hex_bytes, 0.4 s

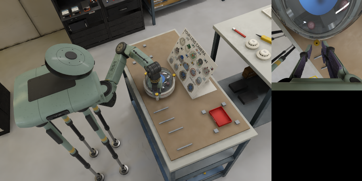R -29 1209 861, 0 100 0, 99 0 -16, 30. Base. Camera 1312, -11 80 59, 99 14 0

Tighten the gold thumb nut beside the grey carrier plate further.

820800877800800800BFF800800800
